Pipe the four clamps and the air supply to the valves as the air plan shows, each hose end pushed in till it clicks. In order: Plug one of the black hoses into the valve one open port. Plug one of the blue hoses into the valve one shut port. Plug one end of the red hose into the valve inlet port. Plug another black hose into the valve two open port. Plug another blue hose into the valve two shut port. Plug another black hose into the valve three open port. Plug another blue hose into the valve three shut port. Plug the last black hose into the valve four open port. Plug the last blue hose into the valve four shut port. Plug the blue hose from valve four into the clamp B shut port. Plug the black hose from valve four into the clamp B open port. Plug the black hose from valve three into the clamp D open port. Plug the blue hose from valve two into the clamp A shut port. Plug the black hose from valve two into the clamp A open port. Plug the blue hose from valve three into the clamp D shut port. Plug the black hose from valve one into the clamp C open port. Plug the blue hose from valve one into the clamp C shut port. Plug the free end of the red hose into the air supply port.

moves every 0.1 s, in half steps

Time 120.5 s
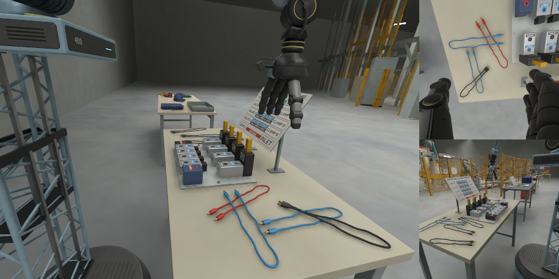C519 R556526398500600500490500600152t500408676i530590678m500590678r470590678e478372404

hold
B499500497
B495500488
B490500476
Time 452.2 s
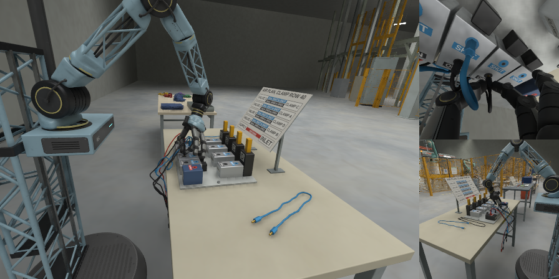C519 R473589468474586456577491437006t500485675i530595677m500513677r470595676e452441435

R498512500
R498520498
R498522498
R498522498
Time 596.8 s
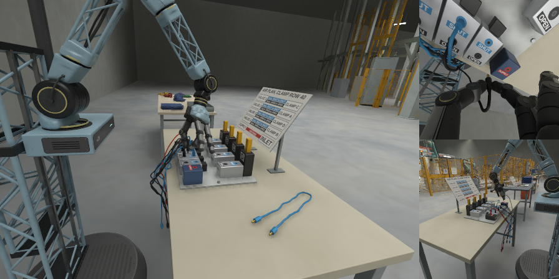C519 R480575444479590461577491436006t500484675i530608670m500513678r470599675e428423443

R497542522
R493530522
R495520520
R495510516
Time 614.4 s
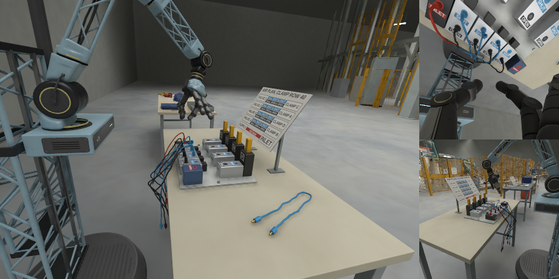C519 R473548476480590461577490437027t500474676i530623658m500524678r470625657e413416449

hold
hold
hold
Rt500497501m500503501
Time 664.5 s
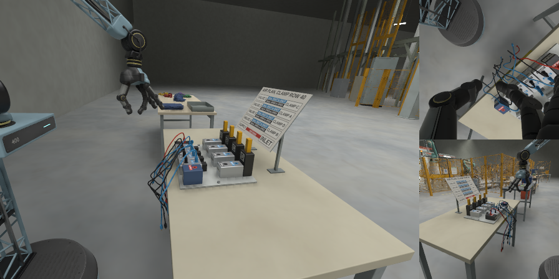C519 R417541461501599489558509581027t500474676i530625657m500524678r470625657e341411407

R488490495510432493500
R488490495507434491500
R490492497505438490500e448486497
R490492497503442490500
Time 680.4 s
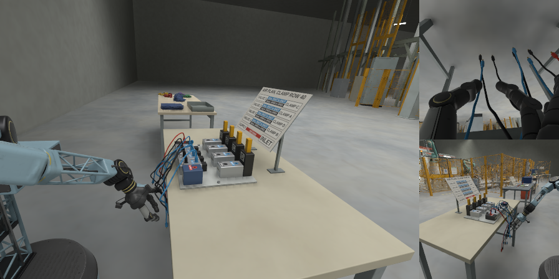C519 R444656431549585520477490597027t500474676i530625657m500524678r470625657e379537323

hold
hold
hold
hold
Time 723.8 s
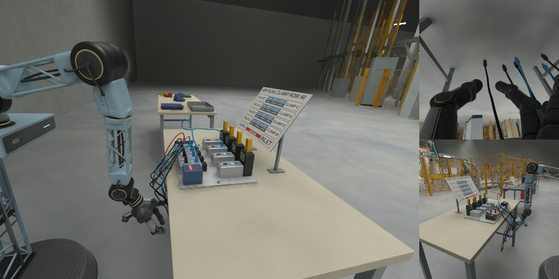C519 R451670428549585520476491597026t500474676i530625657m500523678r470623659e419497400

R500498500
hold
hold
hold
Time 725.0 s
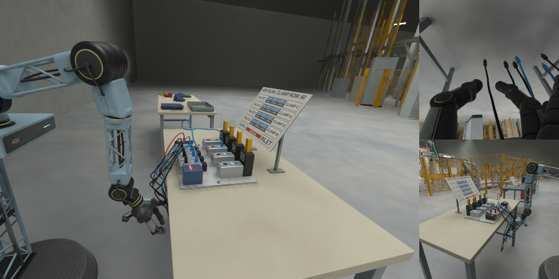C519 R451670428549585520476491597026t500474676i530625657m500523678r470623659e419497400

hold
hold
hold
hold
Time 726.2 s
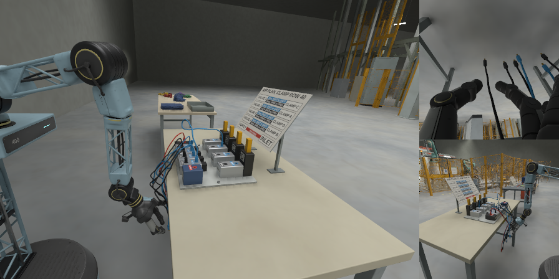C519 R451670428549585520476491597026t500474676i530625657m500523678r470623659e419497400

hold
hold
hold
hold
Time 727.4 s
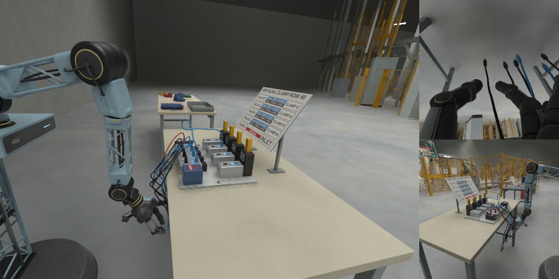C519 R451670428549585520476491597026t500474676i530625657m500523678r470623659e419497400

R504526504500506498500
R508546505500512496500
R510562507500516494500
R511574509499518492500e518586527
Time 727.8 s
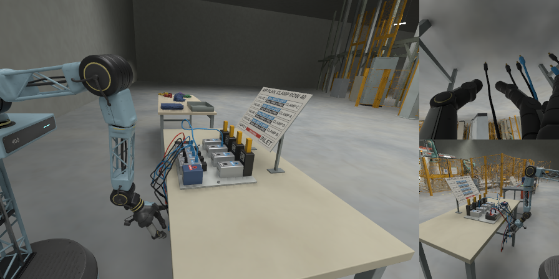C519 R453677429552583517482491598026t500474676i530625657m500523678r470623659e421507405

R513576509501518490500
R512574507501518490500
R514568507501516492500
R522552507500512494500
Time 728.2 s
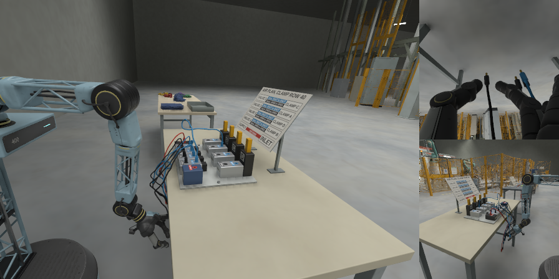C519 R456695431560580510495491599026t500474676i530625657m500523678r470623659e424526409

R530534502500508496500
R534518500e500518498
R532508500
R526502498
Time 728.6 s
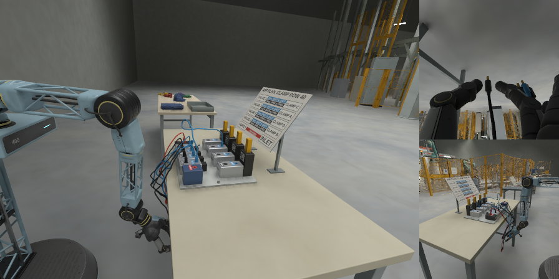C519 R463700431561578508499491600026t500474676i530625657m500523678r470623659e424531410

R518500501
hold
hold
hold
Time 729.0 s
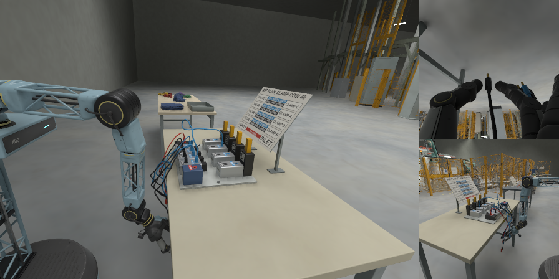C519 R465700431561578508499491600026t500474676i530625657m500523678r470623659e424531410

hold
R500496498
R500492498
hold
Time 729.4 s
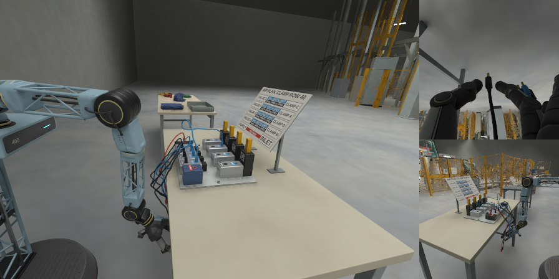C519 R465700431562578508499491600026t500474676i530625657m500523678r470623659e424530410

hold
hold
hold
Rt500505500m500496500r500502498
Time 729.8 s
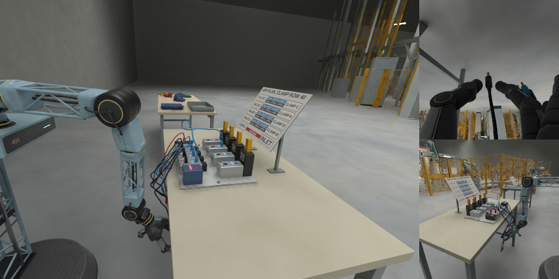C519 R465699431562578508499491600026t500474676i530625657m500523678r470623659e424530410

Rt500506500m500495500
Rt500506500m500495500
Rt500506500m500495500
Rt500506500m500495500
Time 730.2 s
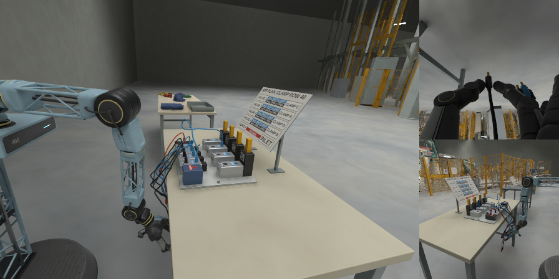C519 R465699431562578508499491600014t500481676i530625657m500518678r470622660e424530410

Rt500506500m500495500
Rt500506498i500499501m500491497
Rt500519491i500495505m500471486r500499500
Rt500530484i500493506m500456473r500496503
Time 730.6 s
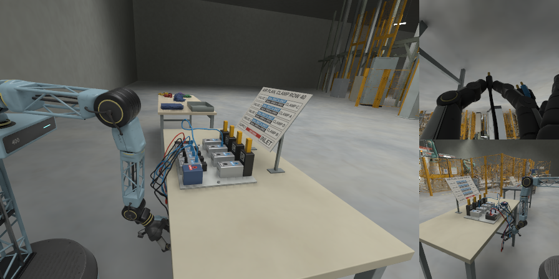C519 R465699431562578508499491600008t500484676i530624658m500515678r470621661e424530410

Rt500533481i500492506m500452468r500493505
Ri500491507r500494504
Ri500494504r500497502
Ri500497502r500499500
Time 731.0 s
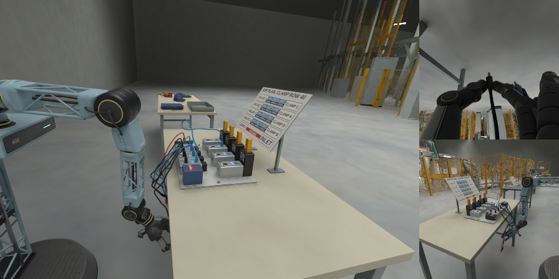C519 R465699431562578508499491600006t500485675i530609670m500515678r470607671e424530410

hold
hold
hold
hold
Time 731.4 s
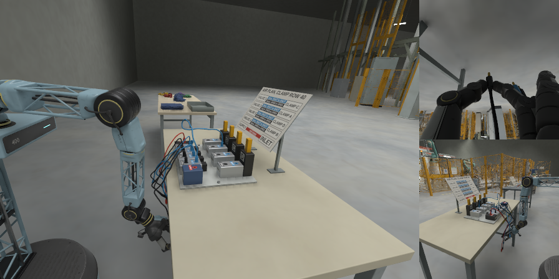C519 R465699431562578508498491600006t500486675i530606672m500515678r470603673e424530410

Ri500502498r500505497
hold
hold
hold
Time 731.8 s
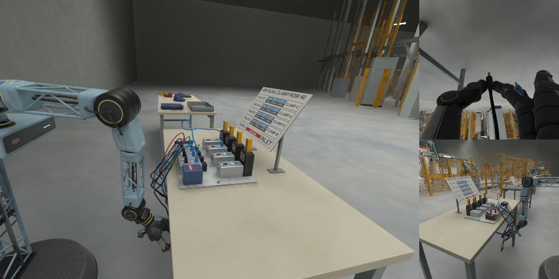C519 R465699431562578508498491600006t500486675i530602674m500515678r470607671e424530410

hold
R498498500
R490496497
R480494493
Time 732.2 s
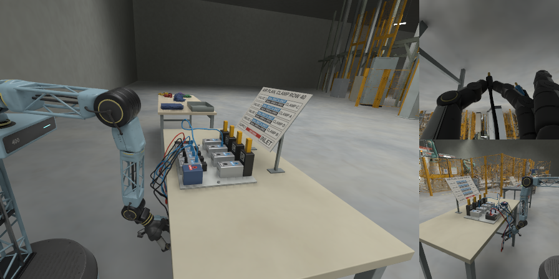C519 R465699431561578508499491600006t500486675i530602674m500515678r470608670e424530410

R461490486
R445484482e501492482
R428480479
R422476475
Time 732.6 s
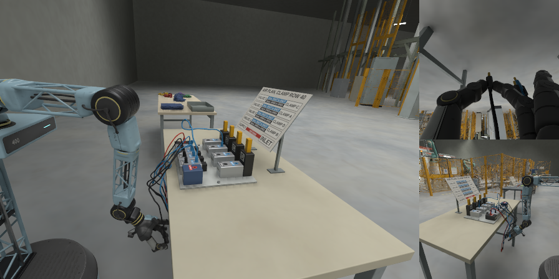C519 R453696427561579508499491600006t500486675i530602674m500515678r470608670e423527407

R422466475500500502500e496476476
R426450475498498506500e494456476
R436426476495498512500e492418493
R449408481493498516500e488382501
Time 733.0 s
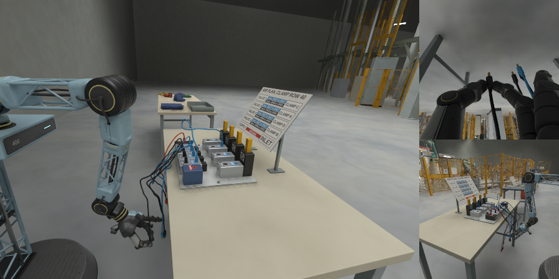C519 R437685422558581507498492600006t500486675i530602674m500515678r470608670e422517403

R461404484493496520500e478374493
R471406486493494520500e472370498
R475408488493494520500e465372510
R477406489493494520500e457372517
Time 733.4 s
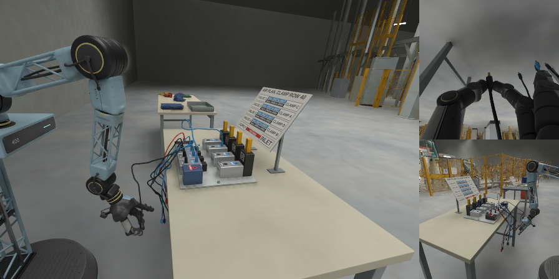C519 R430667419547588505496496600006t500486675i530602674m500515678r470608670e417490403

R477406489495496520500e449374519
R477406489495496520500e443376520
R479404491495494520500e435380518
R484400493495494520500e429382519
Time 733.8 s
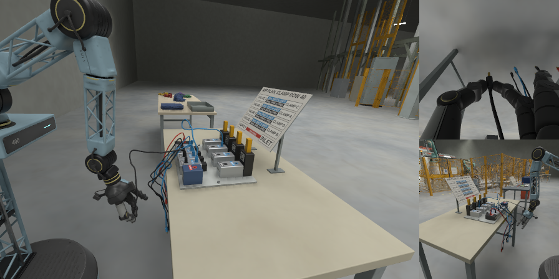C519 R424645416533594503491500600006t500486675i530602674m500515678r470608670e405464407

R488398499497494516500e423388519
R497394508499492512500
R499392514499492510500
R507388522498492506500
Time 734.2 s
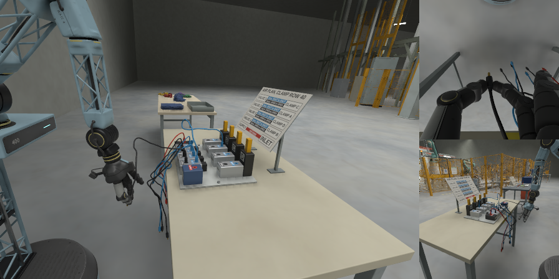C519 R422622417524597503486500599006t500486675i530602674m500515678r470608670e387441410

R514384527500492502500
R516380529502492500500
R516378531504492500500
R518374533504490500500
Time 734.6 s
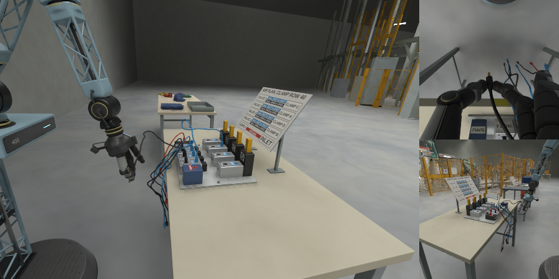C519 R424600422524597505481499598006t500486675i530602674m500515678r470608670e365423412

R520370533506490498500e387440485
R520366533508490497500e387448485
R518366535510488497500
R527376540510488495500
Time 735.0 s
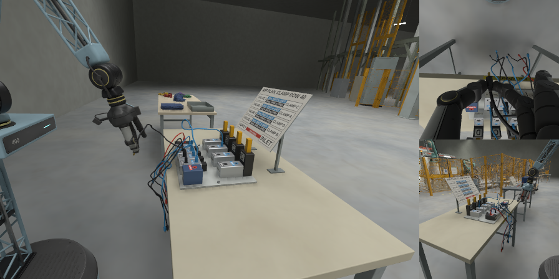C519 R428573429525596511473496596006t500486675i530602674m500515678r470608670e341412410

R537392548510488493500
R556416561510488493500
R573442573509490491500
R588466585509492489500
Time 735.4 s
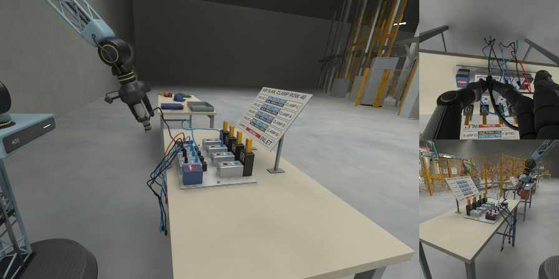C519 R439551443529594520464492593006t500486675i530602674m500515678r470608670e334410411

R596480592509490489500
R600488596509490487500
R600490596507492486500
R600490596507492486500
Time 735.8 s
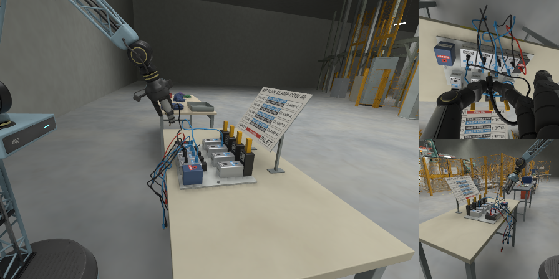C519 R460548463535590526458490590006t500486675i530602674m500515678r470608670e350415413

R601488598509492485500
R602492594509492485500
R600494592509494485500
R592506584507494486500e568546534
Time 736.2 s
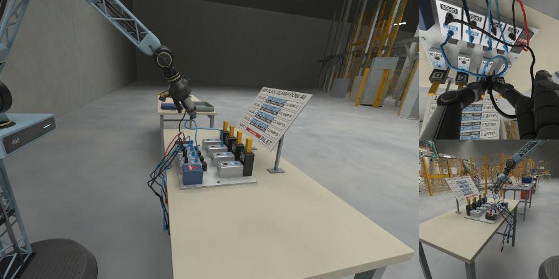C519 R482546483541585533452489587006t500486675i530602674m500515678r470608670e366424418

R581522571505496488500
R569544550503498492500
R560564530
R551578519
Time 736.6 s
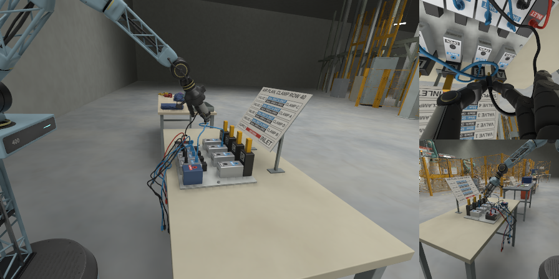C519 R497555494544583536449490586006t500486675i530602674m500515678r470608670e380435425

R543582515
R535578512
R527570508
R520556503
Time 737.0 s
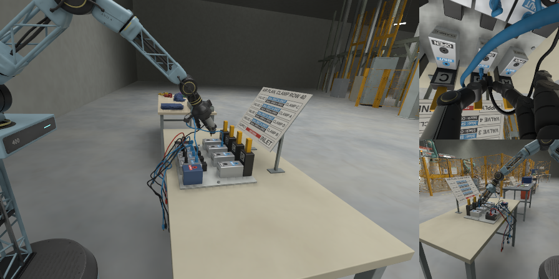C519 R505571497544582536449490586006t500486675i530602674m500515678r470608670e392447427

R512544501500500498500
R508530499
R504520502
R504512500
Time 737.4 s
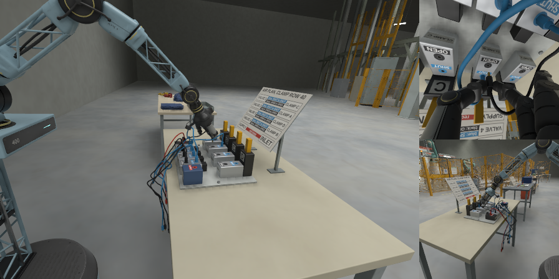C519 R507579497545582536449490586006t500486675i530602674m500515678r470608670e396452428

R502504500
hold
hold
hold
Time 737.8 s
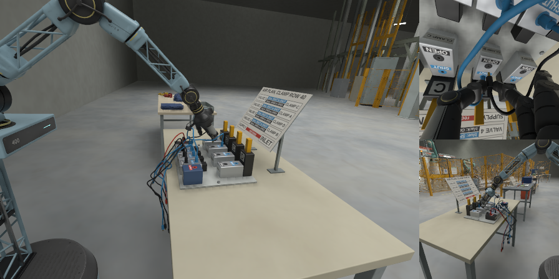C519 R507579497545582536449490586006t500486675i530602674m500515678r470608670e396452428

hold
hold
hold
hold
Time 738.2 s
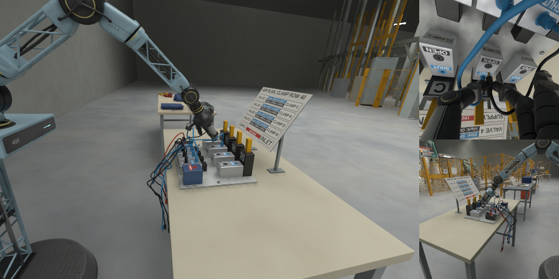C519 R507579497545582536449490586006t500486675i530602674m500515678r470608670e396452428

hold
hold
hold
hold
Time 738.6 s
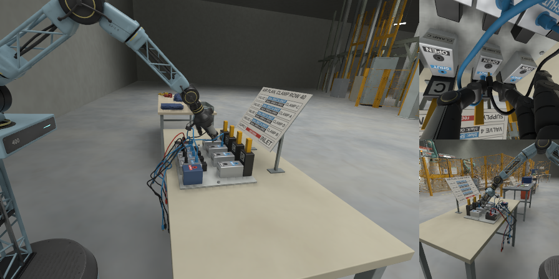C519 R507579497545582536449490586006t500486675i530602674m500515678r470608670e396452428

R498508498
R496516498
R496520496
R496520498
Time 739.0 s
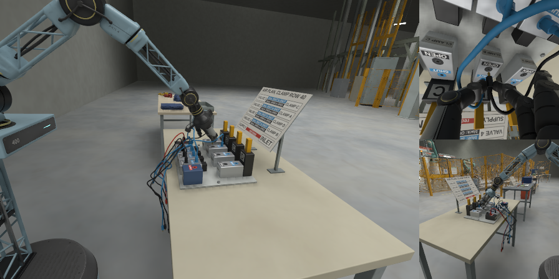C519 R507582497545582536449490586006t500486675i530602674m500515678r470608670e397453428

R500514500
R504510504
R506506506
R506506506
